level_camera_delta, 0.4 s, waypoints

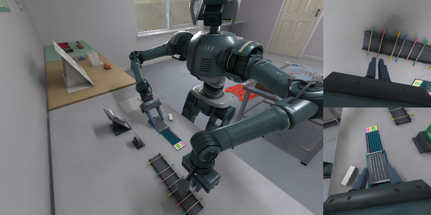R -43 532 616, 39 72 -57, -82 0 -57, 51. L 99 509 244, 0 100 0, -57 0 82, 9. Base. Camera 558, -2 58 81, 100 4 0

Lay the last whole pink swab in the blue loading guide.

R494491510501501501492 L501518505500500500501 B500500500
